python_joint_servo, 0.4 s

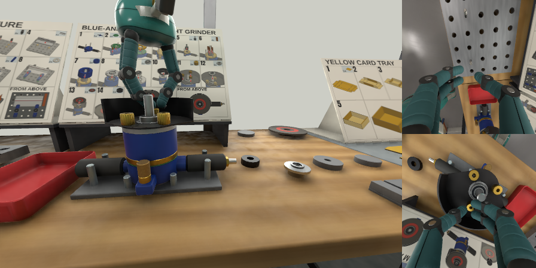R joints 121 34 -70 91 99 -96 -37, 458 43 136, 0 0 -100, -53 85 0, 6, tips 0 -12 146, 12 12 147, -12 11 147. L joints 115 118 -74 113 -69 99 14, 372 452 195, 0 0 -100, 98 -17 0, 19, tips 0 19 145, 12 -18 146, -12 -18 147. Torso joints 394. Base. Head -6 16. Camera 190 -10 147, 96 -10 -27, -11 -99 0
right.servo_j([2.115, 0.598, -1.223, 1.597, 1.736, -1.680, -0.651])
right.gripper.move(0.006)
right.move_thumb(0.000, -0.012, 0.146)
right.move_index(0.012, 0.012, 0.147)
right.move_middle(-0.012, 0.011, 0.147)
left.servo_j([2.001, 2.058, -1.296, 1.975, -1.203, 1.724, 0.237])
left.gripper.move(0.019)
left.move_thumb(0.000, 0.019, 0.145)
left.move_index(0.012, -0.018, 0.146)
left.move_middle(-0.012, -0.018, 0.147)
torso.move(0.394)
base.move(0.000, 0.000, 0.000)
head.move(-0.107, 0.276)

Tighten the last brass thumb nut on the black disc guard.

right.servo_j([2.112, 0.656, -1.231, 1.707, 1.685, -1.594, -0.231])
right.gripper.move(0.017)
right.move_thumb(0.000, -0.018, 0.146)
right.move_index(0.012, 0.017, 0.147)
right.move_middle(-0.012, 0.017, 0.147)
left.servo_j([2.000, 2.057, -1.298, 1.974, -1.203, 1.722, 0.237])
left.move_thumb(0.000, 0.020, 0.145)
left.move_index(0.012, -0.019, 0.146)
